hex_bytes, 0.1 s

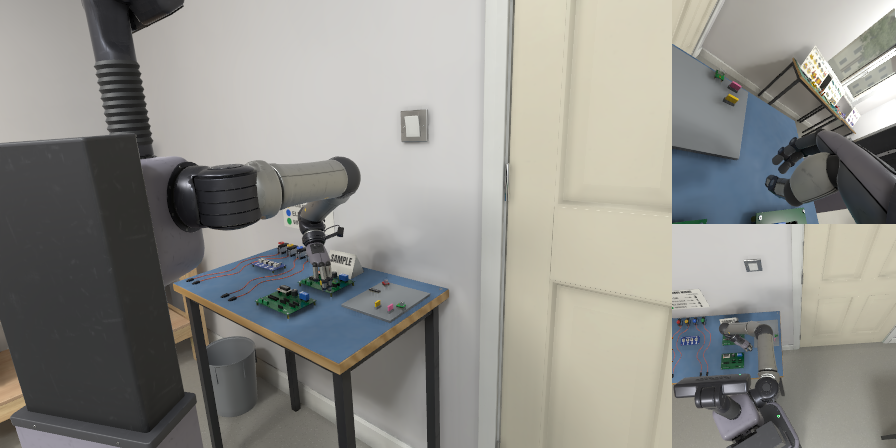R -59 433 1021, 2 99 -10, 19 -10 -98, 12, tips 13 28 104, 20 53 105, 5 52 105, -8 34 55. Base. Camera 495, -2 25 97, 100 7 0

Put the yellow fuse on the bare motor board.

8EF8C880F84F814692D18800800800800800800800800800800800800800800800
